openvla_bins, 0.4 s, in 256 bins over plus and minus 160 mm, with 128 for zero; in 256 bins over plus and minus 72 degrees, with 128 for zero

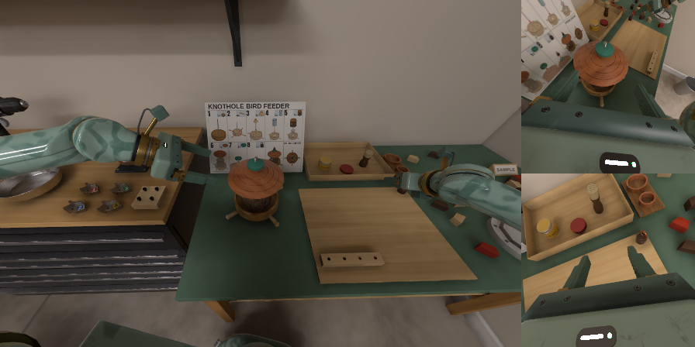R 468 27 584, 11 1 99, 99 11 -11, 67. L -132 -21 442, 77 20 60, 34 67 -66, 100. Base. Camera 554, 0 -72 -70

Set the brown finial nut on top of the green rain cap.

178 148 159 136 150 146 156 128 128 128 128 128 128 231 128 128 128
